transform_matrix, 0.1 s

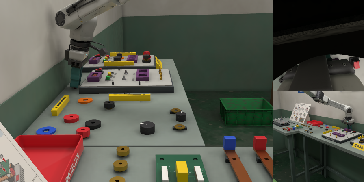R 925 -215 21, 20 -1 -98, -7 -100 0, 22. Base. Camera 734 823 310, -3 -95 -30, -100 3 -3
matrix: 0.976 -0.074 0.204 0.925 -0.073 -0.997 -0.014 -0.215 0.204 -0.001 -0.979 0.021; gripper: 0.022
base: 0.000 0.000 0.000

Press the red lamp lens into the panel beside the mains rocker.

matrix: 0.977 -0.073 0.202 0.924 -0.072 -0.997 -0.013 -0.215 0.203 -0.002 -0.979 0.021; gripper: 0.000
